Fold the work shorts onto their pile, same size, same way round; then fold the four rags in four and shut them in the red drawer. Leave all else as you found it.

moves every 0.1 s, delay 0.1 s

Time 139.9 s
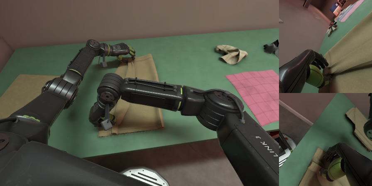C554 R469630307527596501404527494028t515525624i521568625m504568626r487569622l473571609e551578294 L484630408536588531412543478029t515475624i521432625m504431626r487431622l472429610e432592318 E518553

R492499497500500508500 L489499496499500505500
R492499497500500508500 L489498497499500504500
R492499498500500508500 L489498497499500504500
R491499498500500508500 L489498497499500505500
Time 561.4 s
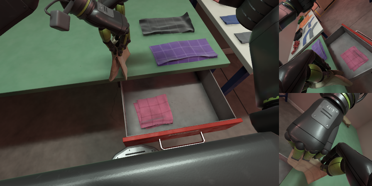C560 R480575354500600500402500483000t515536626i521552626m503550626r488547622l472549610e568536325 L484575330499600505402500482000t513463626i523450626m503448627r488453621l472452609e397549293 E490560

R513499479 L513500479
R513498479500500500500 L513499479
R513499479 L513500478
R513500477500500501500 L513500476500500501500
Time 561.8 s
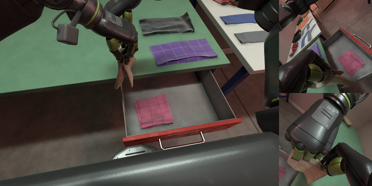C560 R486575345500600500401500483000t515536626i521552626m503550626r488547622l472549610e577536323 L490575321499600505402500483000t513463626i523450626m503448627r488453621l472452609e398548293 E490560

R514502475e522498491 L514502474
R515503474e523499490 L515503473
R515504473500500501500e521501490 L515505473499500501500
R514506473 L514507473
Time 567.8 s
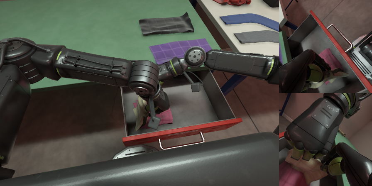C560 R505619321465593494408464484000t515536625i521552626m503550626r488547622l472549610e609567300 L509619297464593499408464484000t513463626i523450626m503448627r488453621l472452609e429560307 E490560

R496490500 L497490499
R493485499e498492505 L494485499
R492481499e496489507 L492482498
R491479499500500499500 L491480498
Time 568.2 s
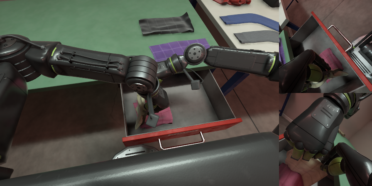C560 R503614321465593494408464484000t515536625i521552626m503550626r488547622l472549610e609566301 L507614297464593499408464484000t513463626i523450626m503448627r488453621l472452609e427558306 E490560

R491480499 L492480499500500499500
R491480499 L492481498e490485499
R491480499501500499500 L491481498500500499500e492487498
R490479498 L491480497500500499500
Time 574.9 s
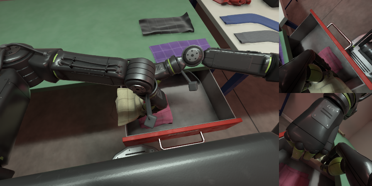C560 R503619322464593494408464484000t515536625i521552626m503550626r488547622l472549610e608567302 L507619298463593499408463484000t513463626i523450626m503448627r488453621l472452609e427563306 E490560

R506514501 L507514500500500501500
R506514500500500501500 L506514500
R505514500 L505514499500500501500
R504514501500500501500 L504514499e507505500
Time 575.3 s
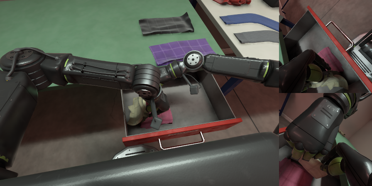C560 R506625322463593494409462484000t515536625i521552626m503550626r488547622l472549610e609571299 L510625298461592499409461484000t513463626i523450626m503448627r488453621l472452609e431567306 E490560

R504514501 L504515499e507504500
R505514501 L504515500500500501500e507507499
R505514500500500501500 L505514500e508508499
R505514501 L506514500
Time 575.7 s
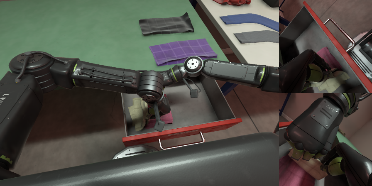C560 R508631323462592494409461484000t515536625i521552626m503550626r488547622l472549610e609574298 L511631299460592498410460484000t513463626i523450626m503448627r488453621l472452609e433569306 E490560

R506514501500500501500 L507514499500500501500
R507513501 L507513500
R509512501 L508512500e509515496
R510511501 L509511500500500500500e509522493
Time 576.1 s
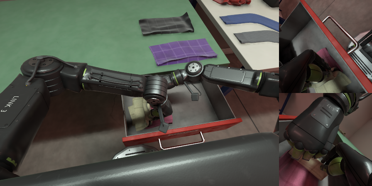C560 R511637323460591493410459484000t515536625i521552626m503550626r488547622l472549610e609577296 L515637299459591498410459485000t513463626i523450626m503448627r488453621l472452609e437572305 E490560

R511510501 L511510500e511523492
R511508502 L512509501e512522491
R513507502 L512508501500500500500e513522490
R513505502 L512506501e514519491
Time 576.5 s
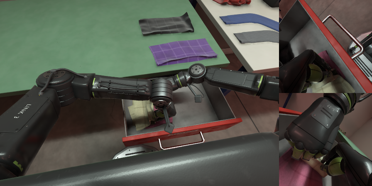C560 R516642324460591493410459484000t515536625i521552626m503550626r488547622l472549610e610579293 L520642300459591498410459485000t513463626i523450626m503448627r488453621l472452609e441581302 E490560

R511504502 L511504500e512515492
R508502502 L508502500500500500500e510510494
R504500501 L504500499
hold
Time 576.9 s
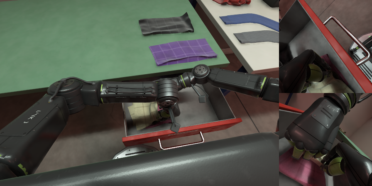C560 R520644325460591493410459484000t515536625i521552626m503550626r488547622l472549610e611579292 L524644301459591498410459485000t513463626i523450626m503448627r488453621l472452609e446588299 E490560

hold
hold
R499498500500500498500t502523492 L500500499501500498500t504477491i497511495l500499500
R500498500501500496500t501513495i500496498m501500498r499507501l499505500 L500500499501500495500t503486495i497503498m501500498r499493501l499494501
R501498500502500493500t500496499i501511501m501513500r499520502l498515501 L501500499501500493500t503505499i499488501m500490500r499479502l498482502
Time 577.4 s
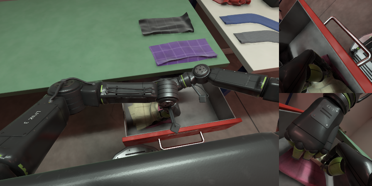C560 R521644325462592494409462484000t515536625i521552626m503551626r487548622l472550610e611578292 L525644301462592499409462484000t513462625i523449626m504447627r487452622l472450609e445588298 E490560

R502499500502501491500t500484499i500521500m500522499r499529501l500527500 L502499499501500491500t502518499i499479500m500479499r500476502l500475500
R503499501502501490500t499479500i500521500m501519500r500519499l501522500 L503499500502500490500t503522500i499480500m500482499r500478499
R504499500501500490500t500484500i500514499m501512499r501508498 L504500500502500490500i499485499r501489498l502490499
R504499500501500490500i500506499m501507500r501504499l501506499e499488508 L505500501502500490500t500507499i499492499m500494499r501495498l501494499
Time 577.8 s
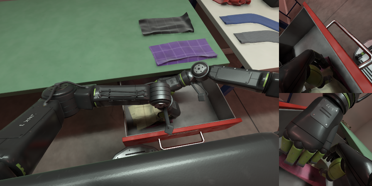C560 R523644326476597496404476484038t515519625i521573626m504572626r487573622l472575610e612574294 L527644301475597501404476484038t515481625i521428626m504428625r487426622l472426610e440592296 E490560

R505499499502500490500t500499500l500503499e499488507 L505500501502500490500t500501500i500497500m500497500
R506499500502500490500m500502500e500490505 L505500501502499490500i500499500r500499500
R507499500502500490500r500501500e499491505 L507500500502500490500
R508499500502500490500 L508500500502500491500
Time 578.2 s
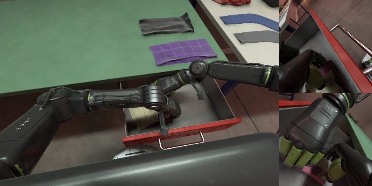C560 R526645326489599498402489484042t515518625i521575625m504575626r488576622l472578609e611570297 L530644302488599503402489483042t515482625i521425625m504425625r488424621l472423609e436594294 E490560

R509499501501500491500 L509500501502500491500
R508499501501500493500 L508500501502500492500
R506499500501500494500 L506500501501500494500
L503499500
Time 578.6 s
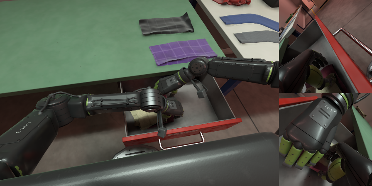C560 R531645327502600501401502484042t515518625i521575625m504575625r488576622l472578609e611567298 L535645302501600505401502483042t515482625i521425625m504425625r487424621l472422609e434598291 E490560

hold
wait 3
R498499499
R497499499 L499499499
hold
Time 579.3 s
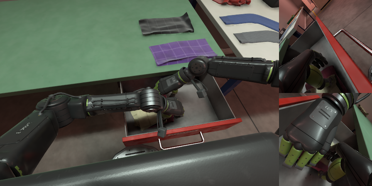C560 R531645327503600501401503483042t515518625i521575625m504575625r488576622l472578609e611567298 L535645302502600505402503483042t515482625i521425625m504425625r487424621l472422609e434598291 E490560

hold
R501493499 L500493499
R503486500 L502486499
R503479500 L504479499
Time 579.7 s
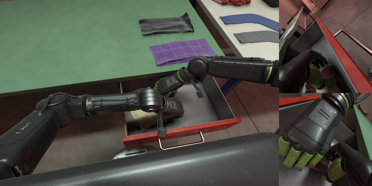C560 R531644327503600501401503483042t515518625i521575625m504575625r488576622l472578609e611566298 L535644302502600505402503483042t515482625i521425625m504425625r487424621l472422609e434598291 E490560

R503474500 L504474500
R502472499 L502472500
R501472500 L501471499
R500472500 L500471499
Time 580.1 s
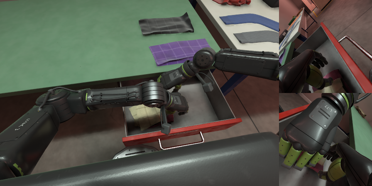C560 R532634327503600501401503484042t515518625i521575625m504575625r488576622l472578609e614562296 L536634303502600505402503483042t515482625i521425625m504425625r487424621l472422609e436594294 E490560

R499471501500500501500 L499472500500500501500
R498472501 L499472500
R498472501500500501500e502488500 L499471500
R498472502 L498471499500500501500
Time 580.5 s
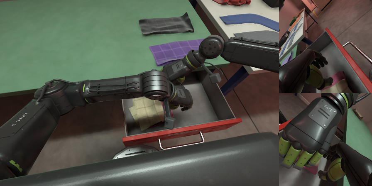C560 R532620328502600501401502483042t515518625i521575625m504575625r488576622l472578609e615557295 L536620303501600506401502483042t515482625i521425625m504425625r487424621l472422609e438587299 E490560

R497471502499500501500 L498472499
R496471502 L497471500e503480509
R496473503 L497472500499500501500e500475511
R496478503500500501500 L496477500e500476510
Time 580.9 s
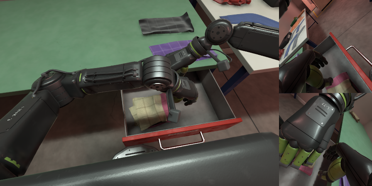C560 R531608329500600500401500483042t515518625i521575625m504575625r488576622l472578609e615553296 L535608303500600506401501483042t515482625i521425625m504425625r487424621l472422609e438578303 E490560

R497484501 L497484500e499481507
R498490500 L498491499
L499496499
hold
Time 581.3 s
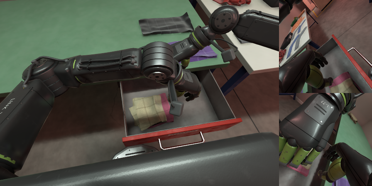C560 R530602330500600500401500483042t515518625i521575625m504575625r488576622l472578609e615552297 L534603303499600505401500483042t515482625i521425625m504425625r487424621l472422609e438573305 E490560

hold
Rt500494500i500509500m500493500r500493500l500493500
Rt501481500i500513500m499494501r498493501l499490500
Rt501483501i500513500m500488496r499488497l499489500
Rt501486500i501513499m501488496r500488497l500489499
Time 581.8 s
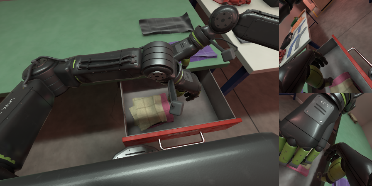C560 R530602330500600500401500483055t515507625i521585626m504570626r486570622l472570609e615552297 L534603303499600505401500483042t515482625i521425625m504425625r487424621l472422609e438573305 E490560

R499499499t499490499i501513498m501489495r501489496l501489498
Rt499493499i502512498m501489495r501489495l502490498
Ri501512497m500489494r501489495l503491497
Ri501512497m500490494r501490495l504491497
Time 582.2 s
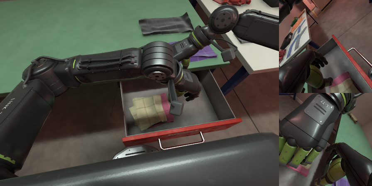C560 R530603330500600500401500483068t515494624i523600624m505555619r487555617l473558607e615552297 L534603303499600505401500483042t515482625i521425625m504425625r487424621l472422609e438573305 E490560

Ri501512496m500490493r502490494l504491496
Ri501512495m500491493r502491494l503491496
Ri501512494m500491492r501491493l503492495
Ri501511494m500492492r501491493l503492495
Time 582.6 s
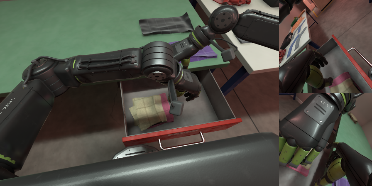C560 R530603330500600500401500483070t515493624i524615619m505542611r490543609l477546602e615552297 L534603303499600505401500483042t515482625i521425625m504425625r487424621l472422609e438573305 E490560

Ri501511494m500492492r500492492l503492494 L498499499
R499498499i501511493m501493491r501492492l503493494 L491497498
R499497499500501499500i501510492m501493491r501493492l503493494 L482494496
R498495499501502498500i501510492m500495492r501493491l504494493 L471492495499500500500
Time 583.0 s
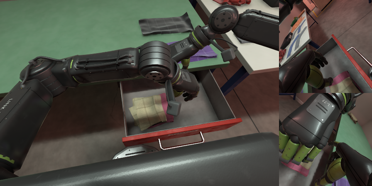C560 R530602330500600500401500484072t515494624i525629610m505533600r490533600l480537595e615552297 L532602303499600505401499483042t515482625i521425625m504425625r487424621l472422609e436573304 E490560

R497495499501502498500i501508493m500497493r501494491l504495493 L463490494
R497495499500502498500m500499495r501496492 L460489494498500499500
R498496498500502498500i500501499m500500496r501498494l503498495 L461490495
R498497498500502498500m500500496r500499495l503499496 L463490496498500500500
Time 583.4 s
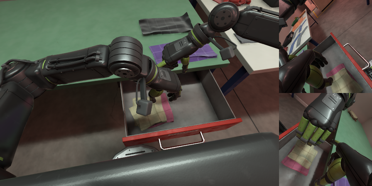C560 R529601330503600501401503487075t515494624i526639603m506529591r492526589l481530587e614551298 L515598301500600503402500483042t515482625i521425625m504425625r487424621l472422609e419573301 E490560

R498497499500502498500m500500496r500500496l503499496 L463490496
R497497499501502497500m500500496r500500496l503500496 L464491497498500500500
R496498498501503497500m500501496r500500496l503500496 L464491498
R495499497501505496500m500501497r499501496 L463490500499499500500
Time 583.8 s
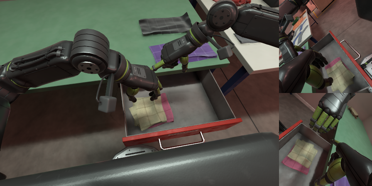C560 R528600330507600501401507491075t515494624i526638603m505529586r492526584l482529583e613550299 L499594300500600500402500483042t515482625i521425625m504425625r487424621l472422609e404571294 E490560

R495500496501507494500m500501497r499501497l502500496 L461490503
R493501494501508494500m500501497r499501497l502500496 L459490506499498501500
R491502493501508494500m500501497r500501497 L457490510
R491502491501508494500m500501497r500501497l503500496 L457490514500498500500
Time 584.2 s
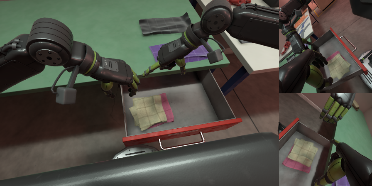C560 R526601328516599501401516502076t515494624i526638603m505531582r492526579l481529579e611549302 L481590303500600500402500480042t515482625i521425625m504425625r487424621l472422609e390568283 E490560

R491503490501508493500m500501497r500501497l503500496 L458490517500498500500
R490504489501508493500m500501497r499501497 L460490519500498500500
R490504489501508494500m500502497r499502497l502501496 L464492521500498500500
R491505488501508494500m500502497r499502497 L470494523500498500500
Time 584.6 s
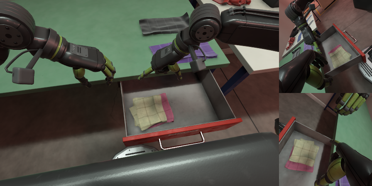C560 R523603324527596500405526515077t515494624i526638603m505532578r492528575l481529575e606548307 L464586312500600500403500477042t515482625i521425625m504425625r487424621l472422609e381566273 E490560

R491505488501508494500m500502497r499502497l502501497 L477495525500498501500
R491506488500509494500m500502497r499502497l502501496 L484496527500498501500
R492507488500509494500m500502497 L490497528
R493510487499509494500m500501497r500502497l502501496 L494498530e508496513
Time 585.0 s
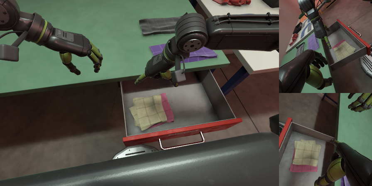C560 R520605320534594497410534526078t515494624i526638603m505535574r491530571l481530572e601547311 L457585322500600500403500475042t515482625i521425625m504425625r487424621l472422609e381565273 E490560

R493513486499509494500m500501498r500502498l501501497 L495499531
R494517484499510494500r499502498l501501497e481503513 L495499533
R494520483498510494500l501501497 L495499535
R494522483498509495500r499501499l501501497 L496499537
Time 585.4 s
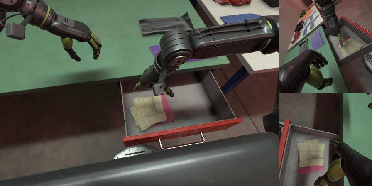C560 R517613313543589489419544539078t515494624i526638603m505536572r491532567l481531568e591549318 L454585339500600499403500475042t515482625i521425625m504425625r487424621l472422609e387563282 E490560

R495525482498509495500l501501497 L496499539
R495526481499510494500l501501497 L497499540
R495526481499510494500l501501497 L497499540
R496522484499508496500l501501497 L498499533
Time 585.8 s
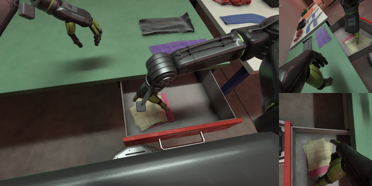C560 R516623305549585482429551548078t515494624i526638603m505536572r491533566l480532565e584554321 L453585355500600499403500475042t515482625i521425625m504425625r487424621l472422609e394562289 E490560

R498516488499505497500l501501498 L499498523
R499508493 L500498511
Rl501501499 L501499503
hold
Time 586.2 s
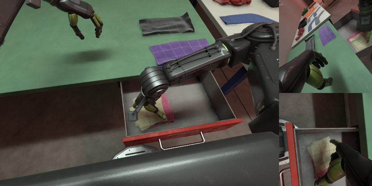C560 R515629301551583478434554552078t515494624i526638603m505536572r491533567l480533563e578560322 L452585364499600500403499475042t515482625i521425625m504425625r487424621l472422609e402559295 E490560

hold
R500499499500501500500
hold
R500501500
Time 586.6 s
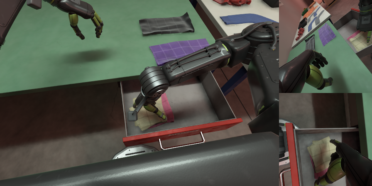C560 R515629301551583477434554552078t515494624i526638603m505536572r491533567l480534562e578560322 L452585364499600500403499474042t515482625i521425625m504425625r487424621l472422609e402559295 E490560

R498503500500500501500
R497505500500500502500
R495508501500501503500
R496510501500501503500
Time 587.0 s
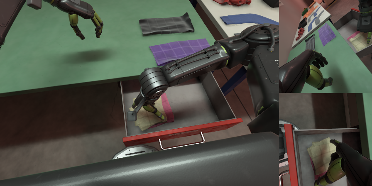C560 R514631302549584477433553552078t515494624i526638603m505536572r491533567l480534562e578561322 L452585364499600500403499474042t515482625i521425625m504425625r487424621l472422609e402559295 E490560

R497511501500501503500
R498511500500501503500e502505498
R499512500500501502500
R500512499
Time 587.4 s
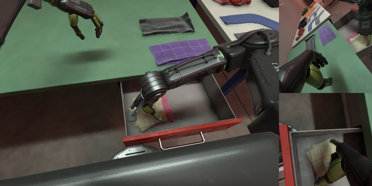C560 R512636302545586476432550553078t515494624i526638603m505536572r491533567l480534562e578564321 L452585364499600500403499474042t515482625i521425625m504425625r487424621l472422609e402559295 E490560

R500512499
R500510499
R500508500
R500505500
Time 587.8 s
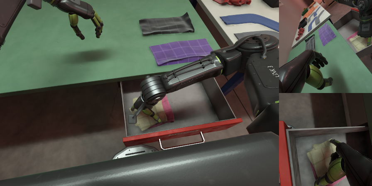C560 R512641302545586476432550553078t515494624i526638603m505536572r491533567l480534562e578567321 L452585364499600500403499474042t515482625i521425625m504425625r487424621l472422609e402559295 E490560

hold
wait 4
R501499500
hold
R501499499
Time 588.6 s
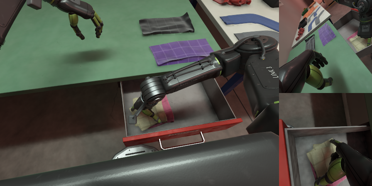C560 R512642302545586476432550553078t515494624i526638603m505536572r491533567l480534562e578568321 L452585364499600500403499474042t515482625i521425625m504425625r487424621l472422609e402559295 E490560

hold
hold
R500500499
R500501500
R500502500
